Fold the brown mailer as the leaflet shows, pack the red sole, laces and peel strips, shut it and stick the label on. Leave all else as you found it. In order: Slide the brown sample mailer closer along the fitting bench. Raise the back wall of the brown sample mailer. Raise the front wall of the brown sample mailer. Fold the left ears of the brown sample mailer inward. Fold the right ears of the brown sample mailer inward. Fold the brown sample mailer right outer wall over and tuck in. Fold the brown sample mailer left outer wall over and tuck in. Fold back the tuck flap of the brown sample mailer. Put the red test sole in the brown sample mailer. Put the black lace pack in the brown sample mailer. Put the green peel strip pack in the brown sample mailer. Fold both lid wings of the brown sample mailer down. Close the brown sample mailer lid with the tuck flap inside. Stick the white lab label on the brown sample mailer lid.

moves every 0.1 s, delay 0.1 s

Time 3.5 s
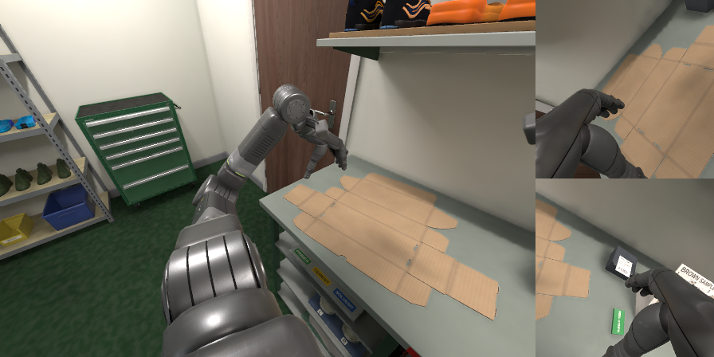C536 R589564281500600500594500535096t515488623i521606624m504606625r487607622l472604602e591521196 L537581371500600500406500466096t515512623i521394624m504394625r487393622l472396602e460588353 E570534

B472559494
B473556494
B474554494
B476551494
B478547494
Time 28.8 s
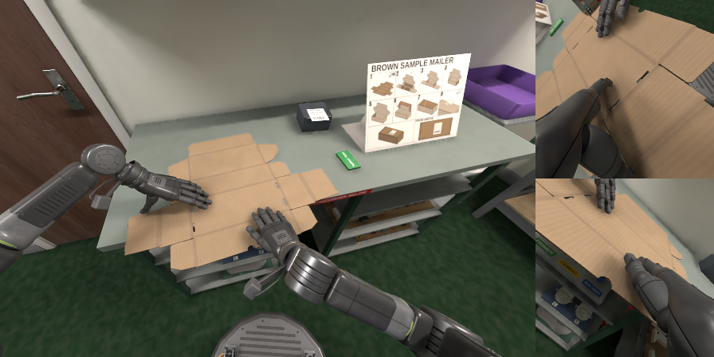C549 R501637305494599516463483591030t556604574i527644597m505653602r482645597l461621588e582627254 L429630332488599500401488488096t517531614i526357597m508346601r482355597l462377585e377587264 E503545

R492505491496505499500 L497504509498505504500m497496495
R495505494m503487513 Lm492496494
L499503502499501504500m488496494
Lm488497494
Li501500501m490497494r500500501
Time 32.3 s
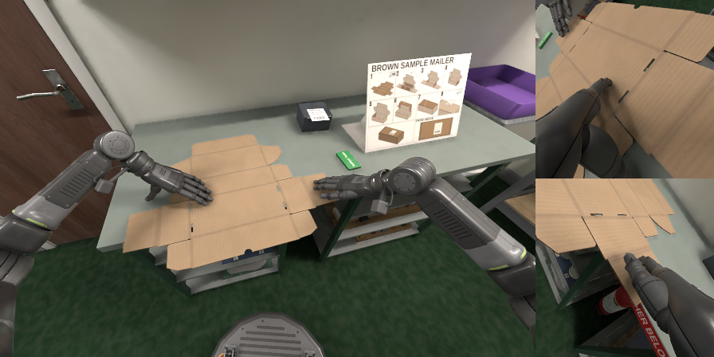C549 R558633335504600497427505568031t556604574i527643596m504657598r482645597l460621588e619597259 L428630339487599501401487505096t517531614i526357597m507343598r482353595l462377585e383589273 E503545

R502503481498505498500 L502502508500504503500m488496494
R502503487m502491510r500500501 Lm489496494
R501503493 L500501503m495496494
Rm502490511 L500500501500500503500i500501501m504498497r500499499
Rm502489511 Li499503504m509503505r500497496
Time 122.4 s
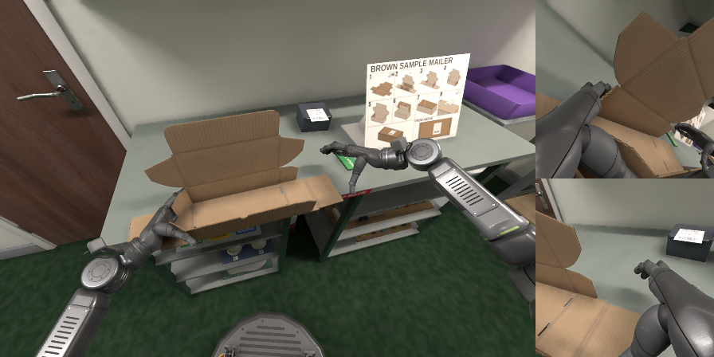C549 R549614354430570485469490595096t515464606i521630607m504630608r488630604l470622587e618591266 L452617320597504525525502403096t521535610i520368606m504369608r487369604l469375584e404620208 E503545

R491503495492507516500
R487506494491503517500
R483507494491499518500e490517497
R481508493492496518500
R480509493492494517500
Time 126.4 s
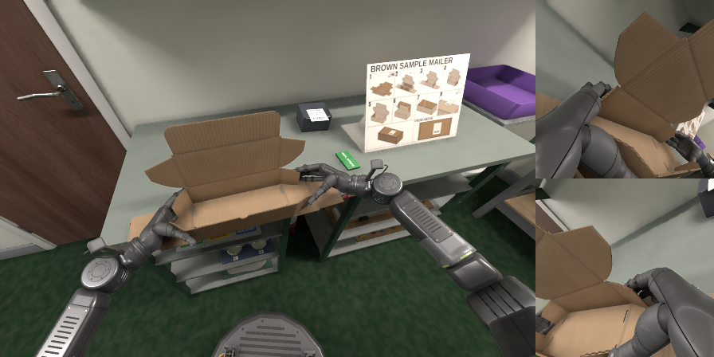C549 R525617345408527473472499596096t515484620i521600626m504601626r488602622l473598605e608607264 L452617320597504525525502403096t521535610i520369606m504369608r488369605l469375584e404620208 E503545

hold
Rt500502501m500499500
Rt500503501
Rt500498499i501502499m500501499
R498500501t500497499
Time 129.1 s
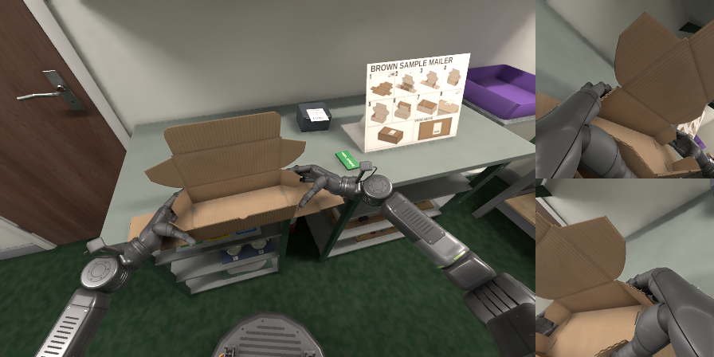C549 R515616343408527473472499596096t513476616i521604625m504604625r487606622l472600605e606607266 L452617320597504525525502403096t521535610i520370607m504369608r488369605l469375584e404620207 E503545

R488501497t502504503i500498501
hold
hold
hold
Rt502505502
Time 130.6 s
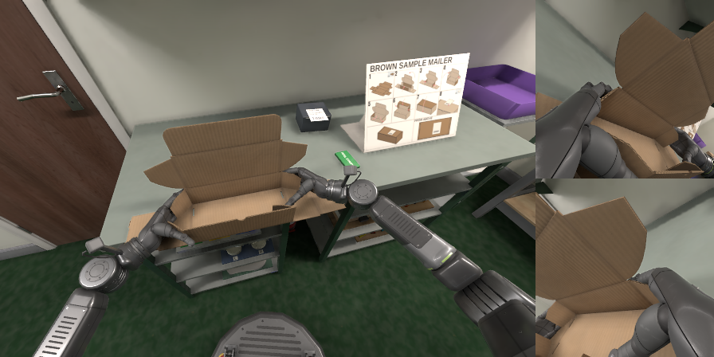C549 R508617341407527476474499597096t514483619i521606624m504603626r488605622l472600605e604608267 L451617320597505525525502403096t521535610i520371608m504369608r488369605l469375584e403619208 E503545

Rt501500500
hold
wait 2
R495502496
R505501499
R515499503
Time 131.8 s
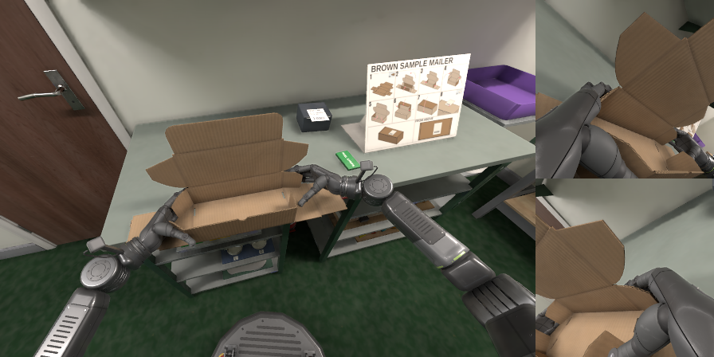C549 R521615344408527473472499596096t515484619i520597627m504603626r488605622l472600605e607606265 L452617320597504525525502403096t521535610i520371607m504369608r488369605l469375584e404620208 E503545

Rt500503501m500498500
Rt500503501i500501500r500499500
R500500502t500504502
Rt500504502i500501500m500499501
Rt500504501i500499500r500499500
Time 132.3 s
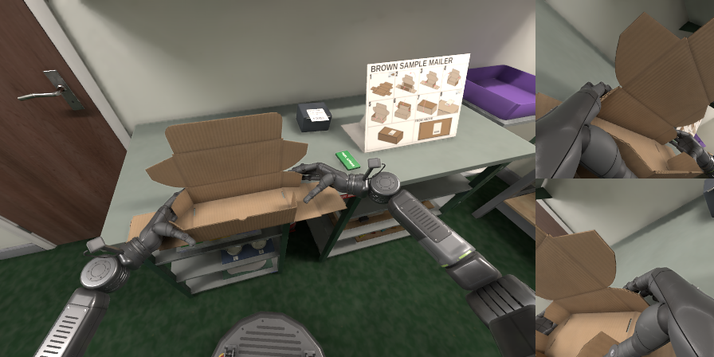C549 R522615344408527473472499596094t515489622i520596627m504601626r488604622l472600605e608606265 L452617320597504525525502403096t521535610i520371607m504369608r488369605l469375584e404620208 E503545

Rt500504500m500498500
Rt500485493i501503498m500498499r500497499l500497501
Rt500489497i501502498m500498499r500497499
Rt504507502m500498499l500498501
Rt506521507r500499500
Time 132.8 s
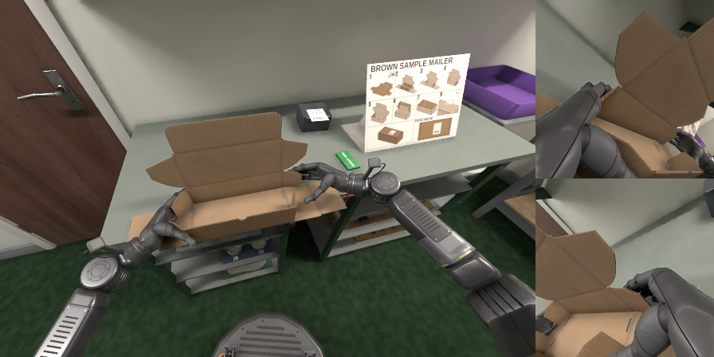C549 R522615344408527473472499596096t515481619i521597626m504598625r488601621l472597606e608606265 L452617320597504525525502403096t521535610i520371607m504369608r488369605l469375584e404620208 E503545

Rt503528507
Rt499529504
Rt498530500
Rt500526498
Rt501517497
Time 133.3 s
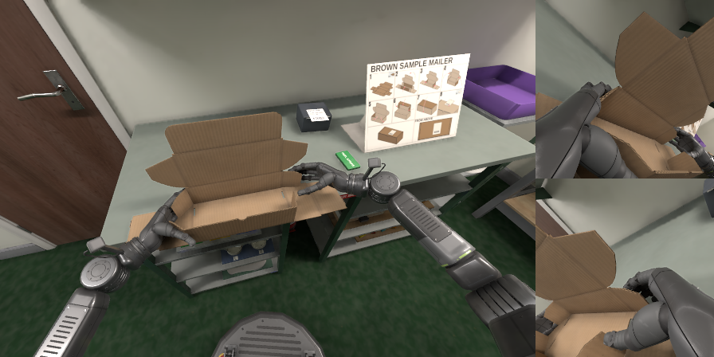C549 R522615344408527473472499596058t518524627i521597625m504597625r488600622l472597606e608606265 L452617320597504525525502403096t521535610i520371607m504369608r488369605l469375584e404620208 E503545

hold
hold
Rt500501500
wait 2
R507503505499503500500e504497498
R514506507499505500500e506497495
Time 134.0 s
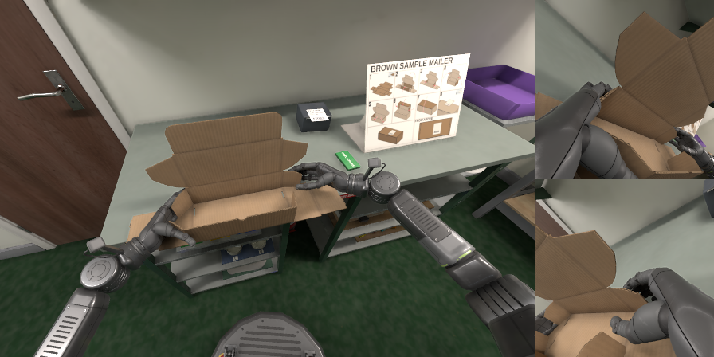C549 R523615345407527474473500596046t519536624i521597625m504597625r488600622l472597606e608606265 L452617320597504525525502403096t521535610i520371607m504369608r488369605l469375584e404620208 E503545

R515506500
R509503491
R502501484
R498500483
R495500483
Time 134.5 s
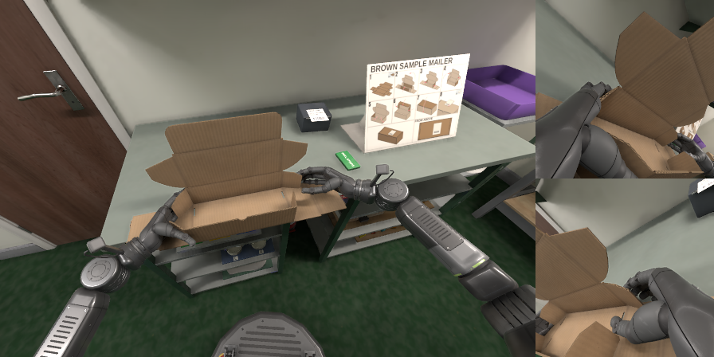C549 R527617341407527477476500597047t519536624i521598625m504597625r488600622l472597606e612605259 L452617320597504525525502403096t521535610i520370607m504369608r488369605l469375584e404620208 E503545

R491500484500500500500
R488500486
R486500488
R490500493
hold
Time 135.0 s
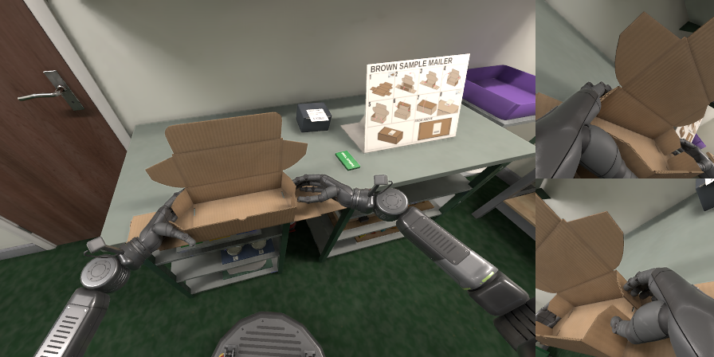C549 R522617334407527477477500597047t519536624i521598625m504597625r488600622l472597606e614605255 L452617320597504525525502403096t521535610i520370607m504369608r488369605l469375584e404620208 E503545

hold
hold
R491500501
R483500500
R477500499t500501500
R477500499t500504498
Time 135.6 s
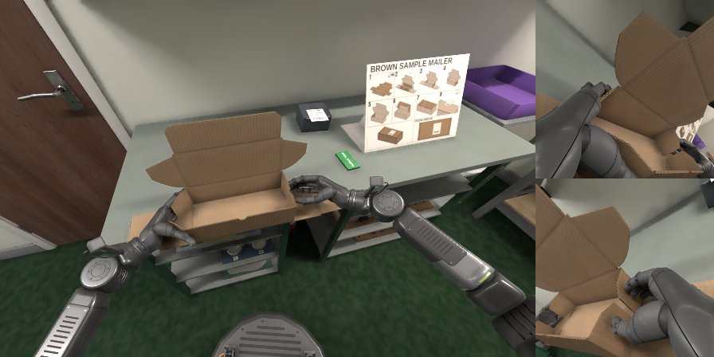C549 R518617333407527477476500597046t519536624i521597625m504597625r488600622l472597606e612606257 L452617320597504525525502403096t521535610i520370607m504369608r488369605l469375584e404620208 E503545

R484500500
hold
Rt501502498
hold
hold
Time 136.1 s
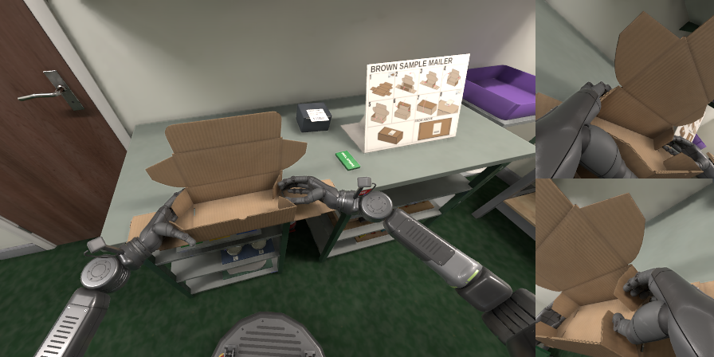C549 R514617333407527477476500597041t519541622i521597625m504597625r488600622l472597606e611606259 L452617320597504525525502403096t521535610i520370607m504369608r488369605l469375584e404620208 E503545

Rt501500499
Rt501499500
R497500502t501500500
R493501502t500500501
R490501502t499499501i500501500m500501500r500501500l500501500e498499507
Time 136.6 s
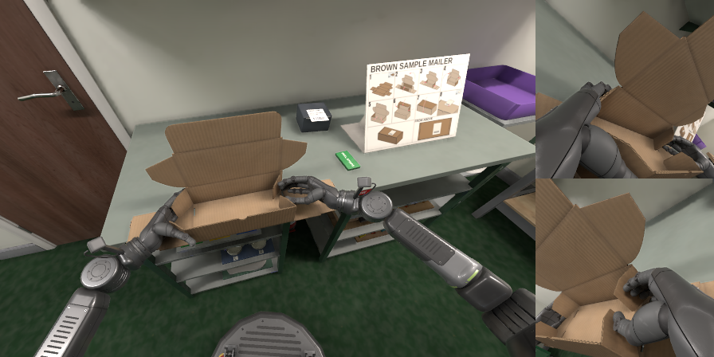C549 R513617333407527477476500597040t520542620i521597625m504597625r488600622l472597606e611607259 L452617320597504525525502403096t521535610i520370607m504369608r488369605l469375584e404620208 E503545

R489502503t499498501i500502500m500502500r500502500l500502499
R489501503t499496500i500504500m500503500r500503500l500502499
R488501503t500496500i500504500m500504500r500504500l500503499
R491501503t498479503i500508499m500508500r500508498l500506497
R494501504t497460503i500514495m500514497r500512495l500509494
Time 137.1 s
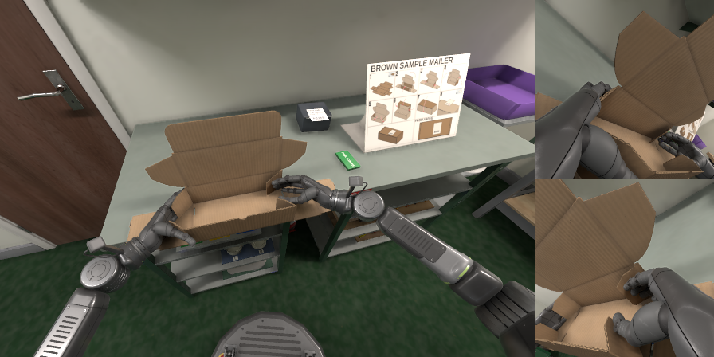C549 R508617334407527477476500597050t519537622i521602625m504601625r488605621l472600604e609607262 L452617320597504525525502403096t521535610i520369606m504369608r488369605l469375584e404620208 E503545

R496501505t496451500i500509496m500515496r500508497l500507496
R498501506t496453495i500503499m499514496r500503499
R499501506t497463492i500497502m499513496r500498501l499502499
R499501505t498485497i500494503m499501500r500497502l500495503
Rt499494498i500490502m499494500r500492502l500491505
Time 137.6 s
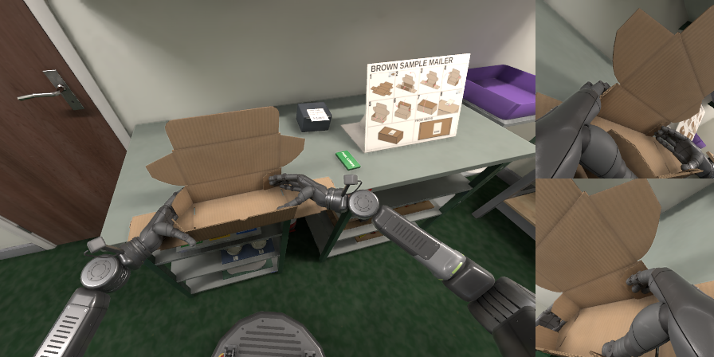C549 R507617336406527478477500597090t516500626i521607624m505604625r488610620l472606601e608607264 L452617320597504525525503403096t521536610i519365603m504368607r487368604l469375584e404620208 E503545

Rt499496499i500489502m499494501r500489502
R505500502t499497499i500496501m499498500r500490501l500496502
R515498505t499511501i500497502m500495501r500493501l500498501
R525497507t500523500i500491503m500493500
R529496508t501527499i499487503m500492500
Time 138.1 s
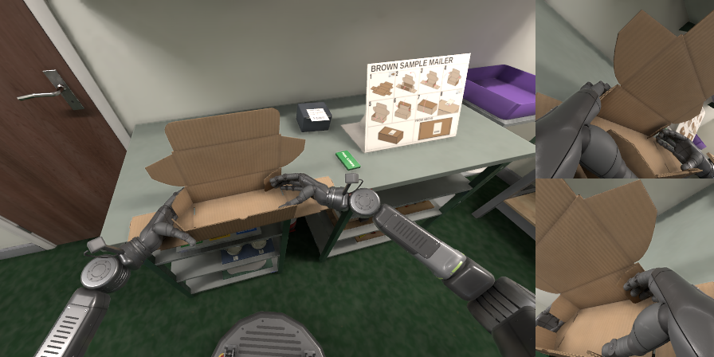C549 R510617337407528477476500597076t515506626i521598627m504596626r488598622l472598606e609607262 L452617320597504525525502403096t521536610i519367605m504369608r487369604l469375584e404620208 E503545

R530496508t501517498m500494500
R528495508t500500499i500494498m500499500
R523497507t499480499i501500497m500498500r500492500l500493503
R512498505t499474500i501508497m500504500r500497500l500498501
Rt499477499i500512498m500507500r500502500l500501499
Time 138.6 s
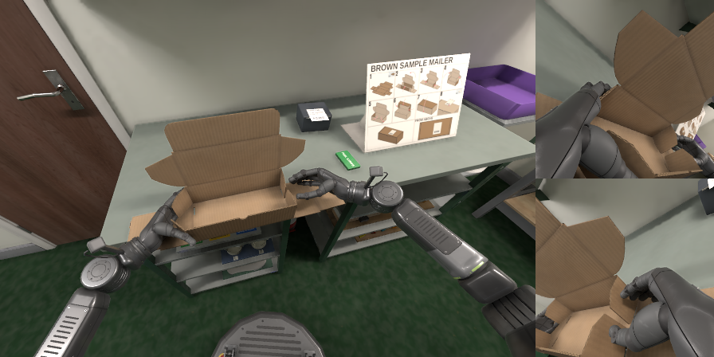C549 R523615340407527477476500597056t516516625i521585627m504589626r488593622l472594607e612605259 L452617320597504525525502403096t521535610i519368605m504369608r487369604l469375584e404620208 E503545

Ri500509499
hold
hold
hold
Rt500498500i500502500m500501500r500498500
Rt500495500i501505500m501503500r500481497l500498501
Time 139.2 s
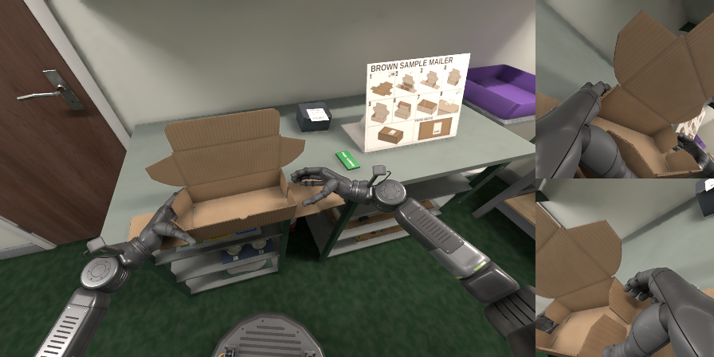C549 R523615340407527477476500597084t515498624i521596625m504596626r488597622l473594607e612605260 L452617320597504525525502403096t521535610i519368605m504369608r487369604l469375584e404620208 E503545

Rt500492499i502505500m502507500r501455482l503468500
Rt500492499i502504500m502509500r502448458l506446480
Ri502505499r502465451l506451456
Rr501488465l502476455
Rr501498486
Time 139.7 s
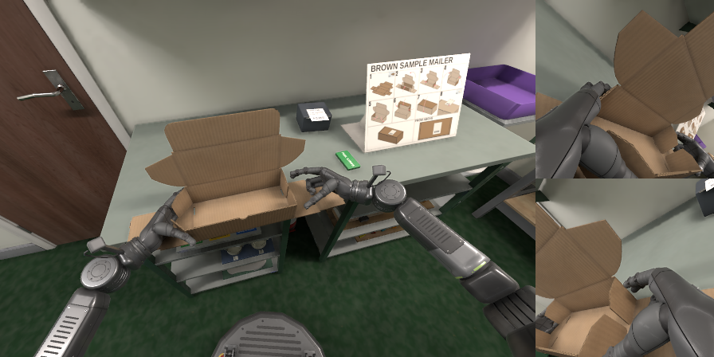C549 R523615340407527477476500597096t515488623i524605624m506606626r490541573l479537571e612605260 L452617320597504525525502403096t521535610i519368605m504369608r487369604l469375584e404620208 E503545

Rr500499497
R502498500500500499500t500502501i500494501m500498500r500499496l500502495
R515486491503503495500t500504501i500491501m500496499
R528473480506507490500m500496500e541460476
R537464472508509487500t500506501m500495500l501500500e550444467
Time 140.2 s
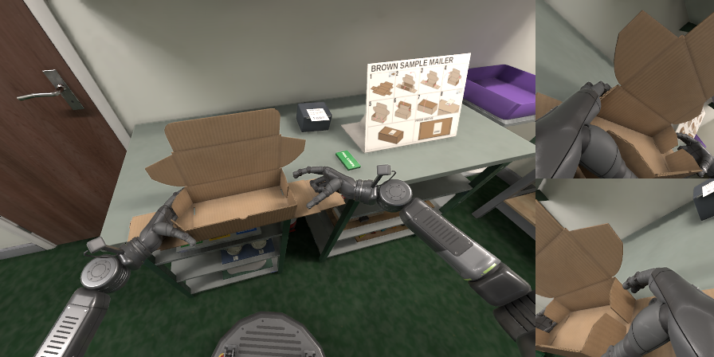C549 R529610336408534482480497598093t515491624i524597625m506602625r490540566l478539559e619599255 L452617320597504525525502403096t521535610i519368605m504369608r487369605l469375584e404620207 E503545

R537465471509508487500t500506500m501494500
R531475477512505488500
R524489484516502491500t500505501i500497500m500498500r500500499l500500499
R517501490518498493500t500501500i500500501m500499500l500500499 Lt500499501
R514507494519496495500i500501500l500499500 Lt499499501
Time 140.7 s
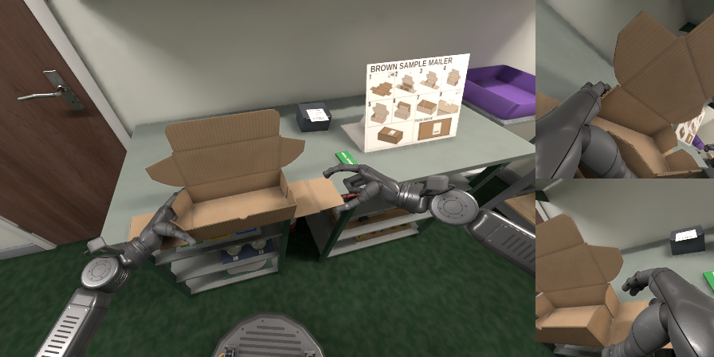C549 R543602327414552499486478597082t515499625i524595626m506597625r490540566l479539559e633581241 L452617321597504525525502403096t521535610i519368605m504369608r487369605l469375584e404620208 E503545

R512510496520495496500t500499500l500500501
R511512497520495496500t500499500
R510512497520495496500r500500501
R511512497519495496500
R511512497519495496500
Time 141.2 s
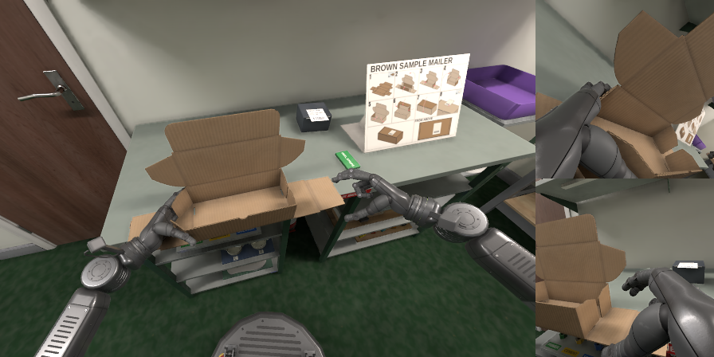C549 R549607325418556510476449583084t515498625i524597625m506597625r490540566l478539560e627595231 L452617321597504525525502403096t520535610i519368605m504369608r487369605l469375584e404620208 E503545

R511513497520495496500
R510513497520495496500e479528487
R510513496520495495500
R511512496520495495500
R511513497519495496500
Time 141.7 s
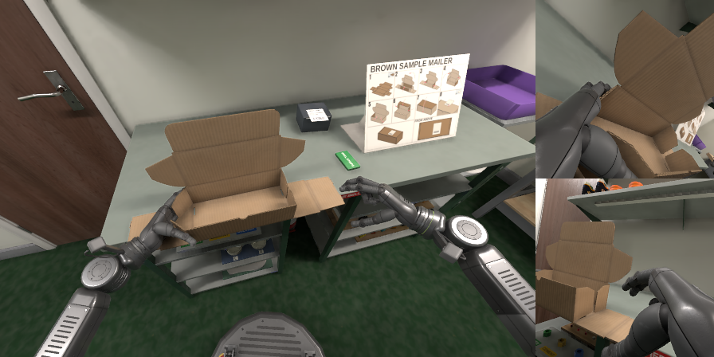C549 R555613323420556523466427559084t515497625i524597625m506596625r490540566l478539560e617609225 L452617321597504525525502403096t520535610i519368605m504369608r487369605l469375584e404620208 E503545

R510513497519496496500
R510514497519496496500
R509516497520497496500
R508519497520499497500
R503525498518504500500
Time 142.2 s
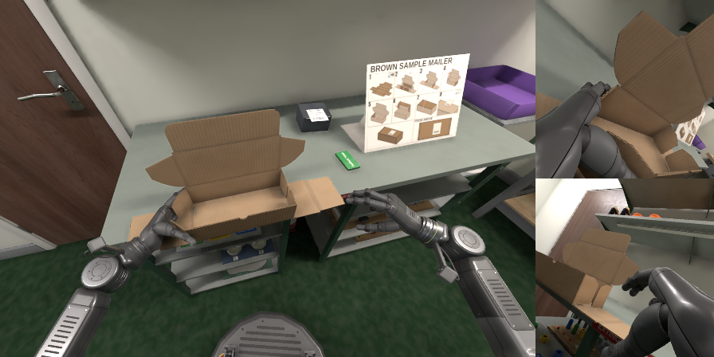C549 R560620321422550537459414531084t515497625i524597625m506596625r490540566l478539560e606618223 L452617321597504525525502403096t520535610i519368605m504369608r487369605l469375584e404620208 E503545

R498530499515509503500e467521486
R493534500511514506500
R490534501508516507500
R488535501507517508500
R488535503507517508500
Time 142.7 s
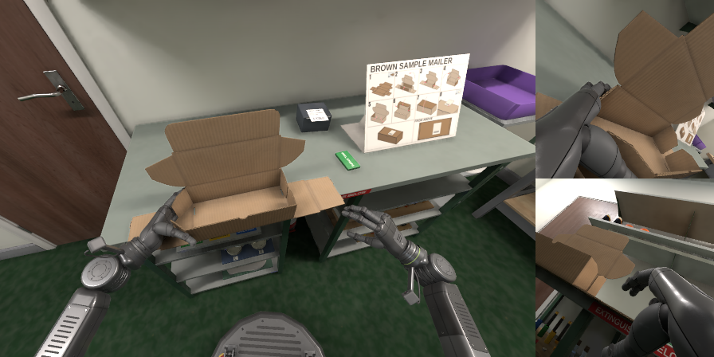C549 R557637322430532564475405520084t515497625i524597625m506596625r490540566l478539560e586629217 L452617321597504525525502403096t520535610i519368605m504369608r487369605l469375584e404620208 E503545

R486534507507517508500
R484532515506516508500
R480522530504511505500e466510524
R480509542502505502500e483506535
R487490534500497500500e503501529
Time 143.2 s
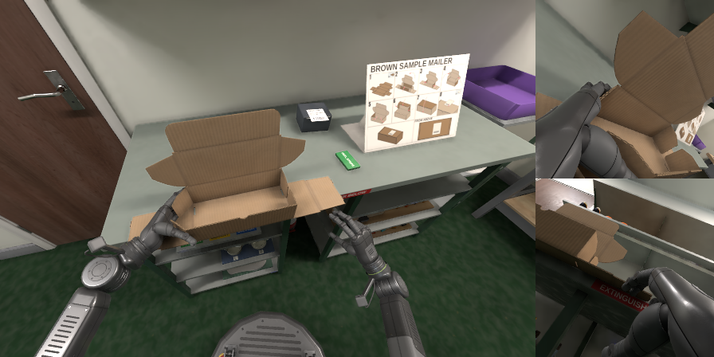C549 R550647332441521578487402516084t515497625i524597625m506596625r490540566l478539560e567635224 L452617321597504525525502403096t520535610i519368605m504369608r487369605l469375584e404620208 E503545

R495477517500491500500e516498516
R502468505500487500500
R502467502499486500500
R499469502498484498500
R497472502498482497500
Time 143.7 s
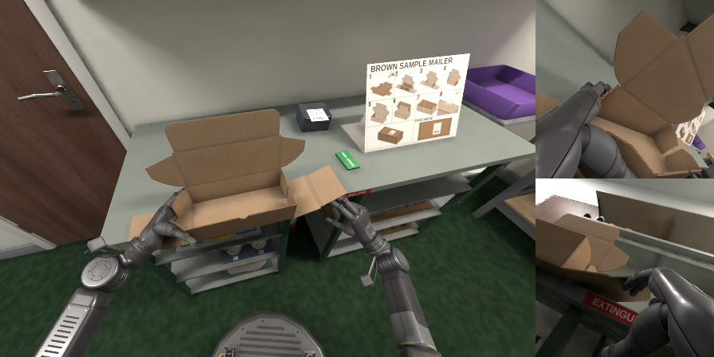C549 R548634335427522565484402514084t515497625i524596625m507596625r490540566l478539560e577633231 L452617321597504525525502403096t520535610i519368606m504369608r487369605l469375584e404620208 E503545

R496474503498481496500
R496474503497481496500
R493476503497481496500e527487525
R491477503498481496500e523486528
R489480503498481496500
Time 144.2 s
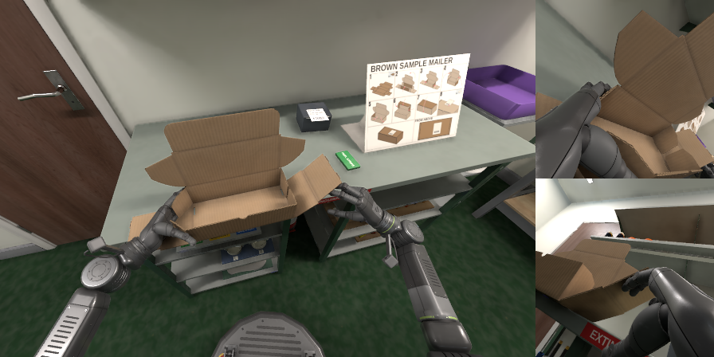C549 R545622335412529538473404511083t515497625i523595626m507596625r490540566l478539560e590627242 L452617320597504525525502403096t520535610i519368606m504369608r487369605l469375584e404620208 E503545

R488479504498481495500
R486481504498481495500i501502500
R485482504499481495500i501503500
R483485505499482495500
R482486505500482494500i500502499
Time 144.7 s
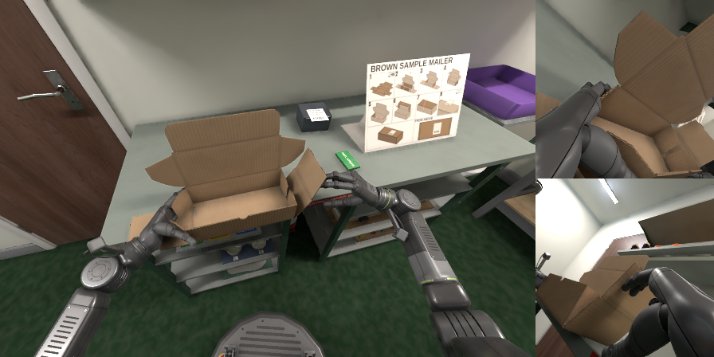C549 R538614335407537508463407503084t515497625i524597626m507596625r490540566l478539560e593620259 L452617320597504525525502403096t520535610i519368606m504369608r487369605l469375584e404620208 E503545

R480487506500481494500
R479487506500481494500
R476490507500482495500
R475491506501483495500
R472493502501488496500e486489523
